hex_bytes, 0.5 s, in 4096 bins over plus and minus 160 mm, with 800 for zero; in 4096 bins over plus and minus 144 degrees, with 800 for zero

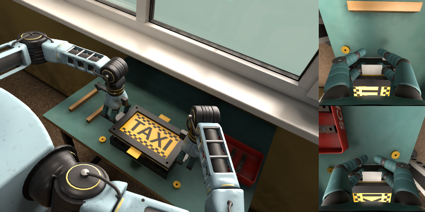R 166 665 399, 0 100 0, -54 0 -84, 12, tips 19 -16 128, 19 12 127, -19 22 130, -19 -22 130. L -100 663 571, 0 100 0, 54 0 84, 25, tips 19 20 131, 19 -20 131, -19 -21 131, -19 21 131. Base. Camera 731, 7 72 69, 100 -10 0

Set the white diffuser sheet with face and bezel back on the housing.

7F88048D3800800800E3B8008008008008008008008008008008008007F98038FC800800800C67800800800800800800800800800800800800800800800
